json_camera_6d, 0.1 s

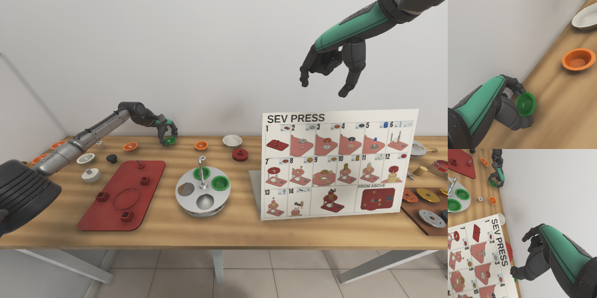R 217 -138 325, 25 57 78, -65 -50 57, 43, tips 15 7 124, 15 87 125, 7 44 75, -10 40 66, -21 39 59. L -254 -44 695, 0 76 65, -37 61 -71, 54, tips 15 -11 124, 23 -80 125, 6 -80 126, -10 -40 66, -22 -39 59. Base. Head 0 32. Camera 436, 0 -77 -64
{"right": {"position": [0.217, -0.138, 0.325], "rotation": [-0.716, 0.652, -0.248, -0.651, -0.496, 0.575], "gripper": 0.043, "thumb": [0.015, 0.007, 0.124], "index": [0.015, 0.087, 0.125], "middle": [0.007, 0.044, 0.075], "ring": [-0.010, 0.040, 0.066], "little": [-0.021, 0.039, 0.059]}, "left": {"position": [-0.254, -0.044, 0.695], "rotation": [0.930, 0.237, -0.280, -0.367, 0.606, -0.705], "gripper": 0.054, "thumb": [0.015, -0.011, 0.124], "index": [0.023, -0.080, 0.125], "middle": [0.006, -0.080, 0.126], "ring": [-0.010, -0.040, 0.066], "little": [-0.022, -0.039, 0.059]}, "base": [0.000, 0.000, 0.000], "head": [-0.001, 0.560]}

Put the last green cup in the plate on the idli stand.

{"right": {"position": [0.217, -0.138, 0.325], "rotation": [-0.716, 0.652, -0.248, -0.651, -0.496, 0.575], "gripper": 0.043, "thumb": [0.015, 0.007, 0.124], "index": [0.015, 0.087, 0.125], "middle": [0.007, 0.044, 0.074], "ring": [-0.010, 0.040, 0.066], "little": [-0.021, 0.039, 0.059]}, "left": {"position": [-0.254, -0.045, 0.695], "rotation": [0.931, 0.236, -0.278, -0.365, 0.607, -0.706], "gripper": 0.039, "thumb": [0.015, -0.014, 0.124], "index": [0.024, -0.080, 0.125], "middle": [0.006, -0.077, 0.125], "ring": [-0.010, -0.040, 0.064], "little": [-0.021, -0.039, 0.058]}, "base": [0.000, 0.000, 0.000], "head": [-0.001, 0.560]}
